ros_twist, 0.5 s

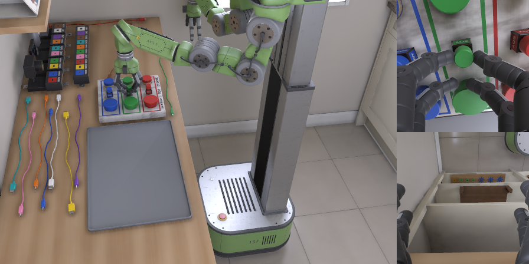R 188 -543 16, 0 0 -100, 0 100 0, 126, tips 18 -74 147, 18 74 147, -18 74 147, -18 -74 147. L 535 -24 67, 0 0 -100, -98 18 0, 18, tips 18 17 146, 18 -16 145, -18 -13 144, -18 12 145. Base. Camera 551 1483 1157, -15 -74 -66, -98 17 3

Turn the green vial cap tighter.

right_twist: {linear: {x: 0.000, y: 0.000, z: 0.000}, angular: {x: 0.00, y: 0.00, z: 0.00}}
right_gripper: {position: 0.126}
right_thumb: {thumb_x: 0.000, thumb_y: 0.000, thumb_z: 0.000}
right_index: {index_x: 0.000, index_y: 0.000, index_z: 0.000}
right_middle: {middle_x: 0.000, middle_y: 0.000, middle_z: 0.000}
right_ring: {ring_x: 0.000, ring_y: 0.000, ring_z: 0.000}
left_twist: {linear: {x: 0.015, y: -0.005, z: -0.003}, angular: {x: 0.00, y: 0.01, z: -0.95}}
left_gripper: {position: 0.000}
left_thumb: {thumb_x: 0.000, thumb_y: -0.021, thumb_z: -0.010}
left_index: {index_x: 0.000, index_y: 0.024, index_z: -0.013}
left_middle: {middle_x: 0.000, middle_y: 0.024, middle_z: -0.012}
left_ring: {ring_x: 0.000, ring_y: -0.024, ring_z: -0.014}
cmd_vel: {linear: {x: 0.000, y: 0.000}, angular: {z: 0.000}}
